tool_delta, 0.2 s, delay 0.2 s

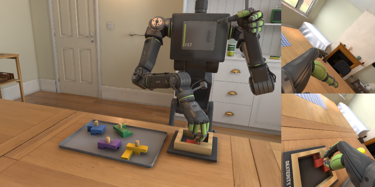R 221 402 744, 4 100 1, 43 -1 -90, 7, tips 15 35 125, 23 56 125, 6 59 125, -10 42 57, -22 42 51. L 302 -12 744, -86 17 -49, -49 2 87, 96, tips 15 12 123, 21 -106 124, 4 -106 125, -13 -107 122, -28 -104 102. Camera 1226, 1 30 95, 100 -2 0

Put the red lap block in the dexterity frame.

R500500501500500500512t500493500i500508500m500506500r500500500l501499501 L500500500
